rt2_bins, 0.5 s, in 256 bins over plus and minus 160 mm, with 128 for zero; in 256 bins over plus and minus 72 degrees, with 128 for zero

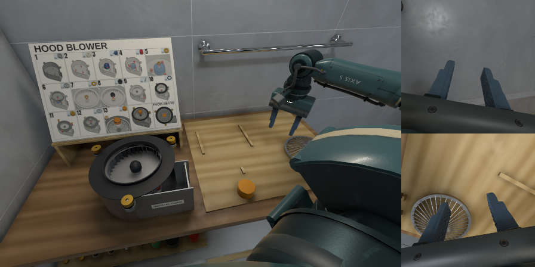R 287 -560 946, 1 1 -100, 98 21 1, 56. L -144 375 396, -42 -9 -90, -75 60 29, 41. Base. Head -40 40. Camera 95 -54 1314, 59 -49 -64, -64 -77 0

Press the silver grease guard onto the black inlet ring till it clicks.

0 79 49 114 128 128 134 125 128 128 128 128 128 128 160 128 128 128 128 128
